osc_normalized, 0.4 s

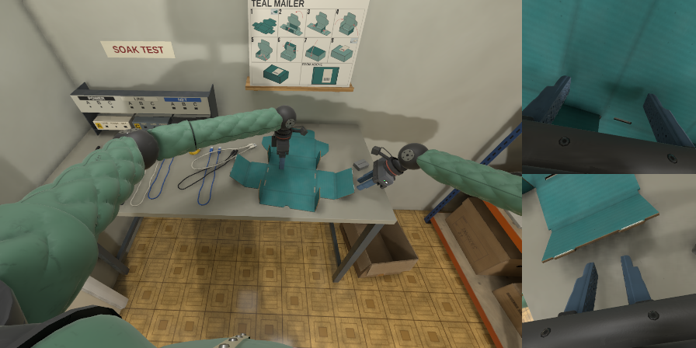R 778 -269 35, 4 53 -84, 99 -15 -5, 30. L 861 57 37, -1 -1 -100, -99 -15 1, 90. Base. Head 10 48. Camera 144 11 737, 65 12 -75, 18 -98 0

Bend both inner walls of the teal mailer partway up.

[-0.001, 0.056, -0.090, 0.059, -0.075, 0.209, 0.45, -0.004, -0.006, -0.162, 0.007, -0.008, -0.212, -0.64, 0.000, 0.000, 0.000, 0.000, 0.000]
